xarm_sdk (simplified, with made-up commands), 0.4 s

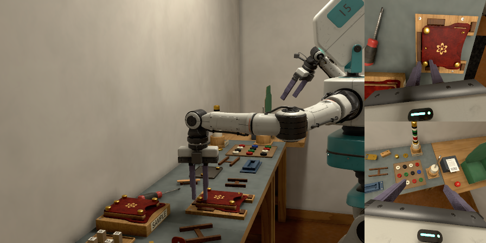R 462 -329 1132, 57 -3 -82, -6 -100 0, 128. L 390 590 889, 0 0 -100, -88 -47 0, 27. Base. Camera -331 1575 1338, 61 -77 -16, -79 -62 -4
right.set_servo_cartesian([462.2, -329.5, 1131.7, -179.9, -34.8, -3.3])
right.set_gripper_position(850)
left.set_servo_cartesian([390.2, 590.2, 888.8, 179.8, -0.2, -61.9])
left.set_gripper_position(177)
base.move(0.0, 0.0, 0.0)

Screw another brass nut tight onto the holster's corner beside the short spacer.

right.set_servo_cartesian([462.4, -329.4, 1131.6, -179.9, -34.8, -3.3])
left.set_servo_cartesian([390.2, 590.1, 887.8, 179.8, -0.1, -10.5])
